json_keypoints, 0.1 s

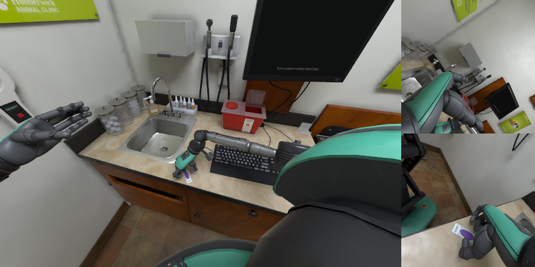R 410 -149 17, -11 -1 -99, 6 100 -2, 25, tips 16 19 107, 17 75 107, 6 44 75, -10 40 66, -22 39 60. L 452 100 415, -17 -97 15, -98 17 -1, 96, tips 15 12 123, 21 -106 124, 4 -106 125, -13 -107 122, -28 -104 102. Camera 78 -40 607, 64 -36 -68, -48 -88 1
{"right": {"points": [423.3, -147.6, 136.2, 408.5, -171.6, 17.4, 411.3, -126.5, 16.6], "thumb": [16.2, 18.8, 106.6], "index": [16.6, 74.6, 107.2], "middle": [6.0, 43.5, 74.5], "ring": [-9.9, 40.0, 65.8], "little": [-21.6, 39.2, 60.1]}, "left": {"points": [472.4, 216.8, 396.2, 394.6, 110.0, 413.9, 508.8, 90.0, 415.6], "thumb": [15.0, 11.9, 123.1], "index": [21.1, -105.6, 124.2], "middle": [4.0, -106.2, 125.3], "ring": [-12.6, -106.9, 121.5], "little": [-28.1, -104.4, 102.2]}}

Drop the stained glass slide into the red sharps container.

{"right": {"points": [421.1, -149.8, 130.9, 406.3, -173.9, 12.1, 409.1, -128.5, 11.3], "thumb": [16.1, 18.6, 106.6], "index": [16.6, 74.8, 107.2], "middle": [6.0, 43.5, 74.6], "ring": [-9.9, 40.0, 65.6], "little": [-21.4, 39.2, 60.2]}, "left": {"points": [472.2, 216.7, 396.6, 394.3, 109.9, 414.2, 508.6, 89.9, 415.9]}}
